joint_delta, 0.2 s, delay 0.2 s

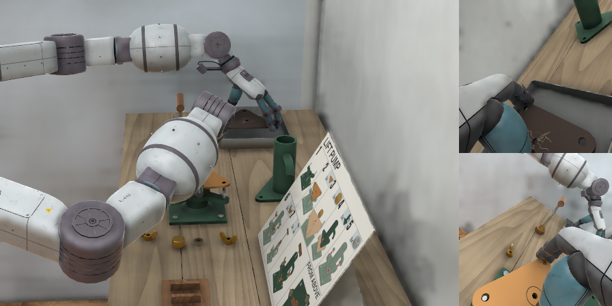R joints 109 24 -69 89 97 -69 -34, 743 114 92, -2 8 -100, -6 100 8, 119, tips 21 -20 148, 30 131 153, 5 133 153. L joints 109 55 -67 57 98 -58 -40, 931 552 42, 6 3 -100, -84 54 -3, 119, tips 21 17 150, 30 -133 151, 6 -134 153. Torso joints 283. Base. Camera 671 -1567 944, 8 90 -43, 100 -9 1

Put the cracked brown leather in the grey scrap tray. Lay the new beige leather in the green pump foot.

R490501498499493508496500t500501500i499501499m501498500 L483498504497500513493496t499496501i498507502m501507501 B500500500
